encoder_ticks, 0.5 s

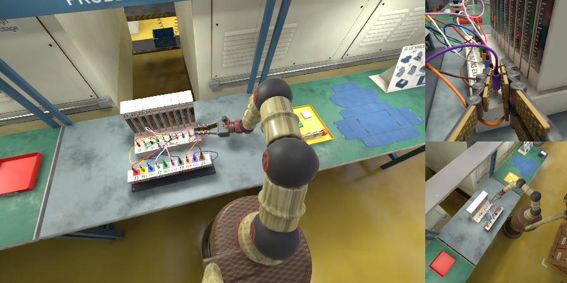R joints 15 36 48 77 86 80 17, 613 124 102, 24 95 -19, 97 -24 3, 12. Torso joints 245. Base. Camera 45 174 921, 50 -12 -86, -23 -97 0
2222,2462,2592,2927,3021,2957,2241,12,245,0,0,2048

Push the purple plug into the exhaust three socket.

2220,2489,2592,2908,3024,2954,2234,7,244,0,0,2048
